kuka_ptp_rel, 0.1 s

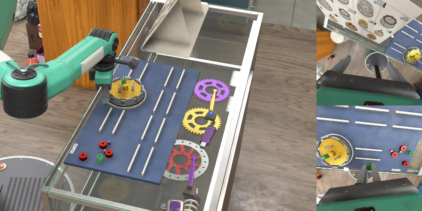R joints 101 52 -108 123 -89 79 -111, 478 -224 114, 0 0 -100, 0 -100 0, 15. L joints 116 53 -99 103 -73 97 -130, 559 289 305, 0 0 -100, 0 -100 0, 110. Torso joints 742. Base. Camera 626 -1501 1170, 1 76 -65, 100 0 2

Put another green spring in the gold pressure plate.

R: PTP_REL {A1 -0.70, A2 -3.46, A3 0.78, A4 -2.52, A5 0.39, A6 -0.03, A7 0.95}
R: GRIP(0.0)
